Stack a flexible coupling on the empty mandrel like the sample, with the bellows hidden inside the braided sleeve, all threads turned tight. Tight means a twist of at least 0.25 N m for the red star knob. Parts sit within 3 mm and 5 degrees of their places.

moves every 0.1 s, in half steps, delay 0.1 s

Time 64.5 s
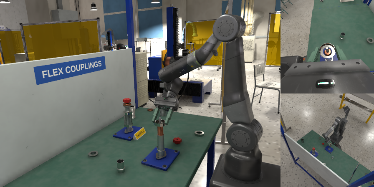C515 R518601479461565434414500551054e586497467

R503546499
R503528499
R501512498
hold
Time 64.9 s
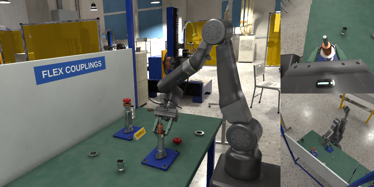C515 R518612479461565435414500551054e578500473

hold
hold
R500520500
R500546500
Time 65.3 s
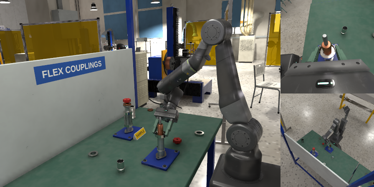C515 R518613479461565435414500551054e578500474

R500564500
R503570499
R503556499
R503534499500500500525
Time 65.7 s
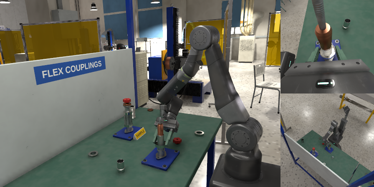C515 R518626479461565434414500551054e568505482

R503514499
hold
R501500498
hold
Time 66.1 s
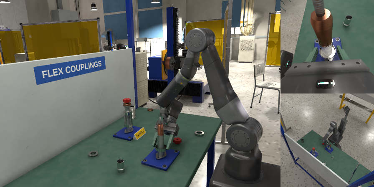C515 R518630479461564434414500551075e565507485

hold
R503496503
R511482516
R518468534
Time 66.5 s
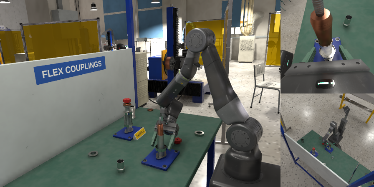C515 R518630480461565434414500551079e565507485

R518458559500504500500
R511456582500512500491
R492468601500520500500
R473484611500526500500
